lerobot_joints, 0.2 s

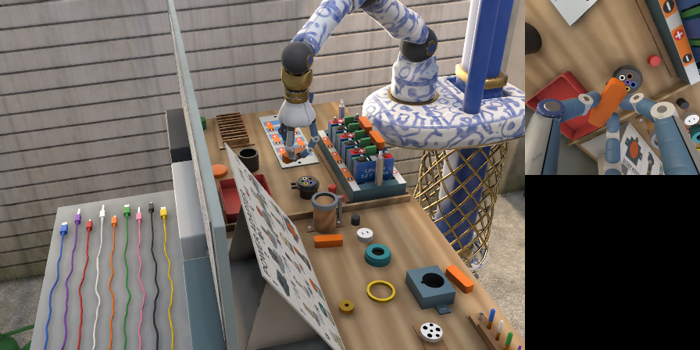R joints -26 45 21 68 -16 69 -70, 524 346 127, 3 1 -100, -45 89 0, 23, tips 0 -25 147, 14 9 146, -14 9 146. Torso joints 532. Base. Camera 785 1513 838, -12 -83 -54, -98 18 -5
{"j1.pos": -25.6, "j2.pos": 44.8, "j3.pos": 20.6, "j4.pos": 67.9, "j5.pos": -16.1, "j6.pos": 68.6, "j7.pos": -70.5, "grip.pos": 16, "thumb_x.pos": 0.0, "thumb_y.pos": -25.2, "thumb_z.pos": 146.5, "index_x.pos": 14.0, "index_y.pos": 9.1, "index_z.pos": 146.1, "middle_x.pos": -14.0, "middle_y.pos": 8.9, "middle_z.pos": 145.9, "t1.pos": 532.3, "forward.pos": 0.0, "left.pos": 0.0, "turn_left.pos": 0.0}

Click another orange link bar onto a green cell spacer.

{"j1.pos": -24.5, "j2.pos": 39.5, "j3.pos": 26.2, "j4.pos": 77.7, "j5.pos": -17.9, "j6.pos": 66.0, "j7.pos": -84.6, "grip.pos": 6, "thumb_x.pos": 0.0, "thumb_y.pos": -20.0, "thumb_z.pos": 144.7, "index_x.pos": 11.8, "index_y.pos": 5.4, "index_z.pos": 144.5, "middle_x.pos": -12.3, "middle_y.pos": 5.7, "middle_z.pos": 144.8, "t1.pos": 532.2, "forward.pos": -0.1, "left.pos": -0.1, "turn_left.pos": 0.0}
